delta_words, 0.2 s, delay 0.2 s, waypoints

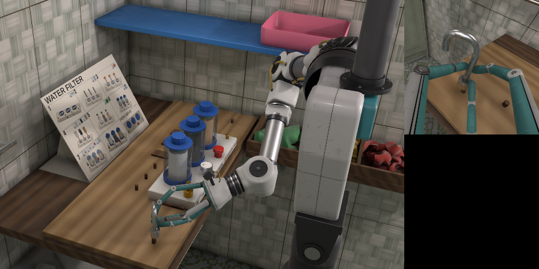R -82 821 992, -91 37 -20, -10 25 96, 20, tips 0 -14 200, 3 6 198, -25 14 199. Base. Camera 1702, 2 50 87, 100 -5 0

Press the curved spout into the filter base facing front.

R down 3 near 1 tipaway 4 ccw 1 tipleft 2 close 14t500511496i498488497m501499500 B500500500
